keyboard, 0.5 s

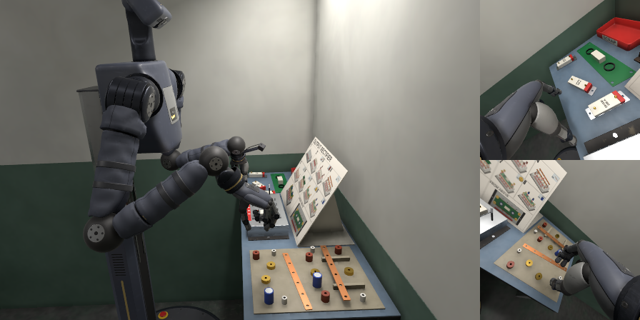R 30 445 759, 0 100 0, 100 0 7, 33, tips 15 23 125, 24 71 125, 6 70 125, -10 40 66, -21 39 59. L 2 544 1324, 9 100 0, 2 0 -100, 95, tips 15 9 124, 23 -98 127, 6 -103 125, -10 -40 66, -21 -39 60. Base. Camera 1475, -1 32 95, 100 4 0

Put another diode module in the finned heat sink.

L> d57 f17 w73 i1 q24 l2 x1
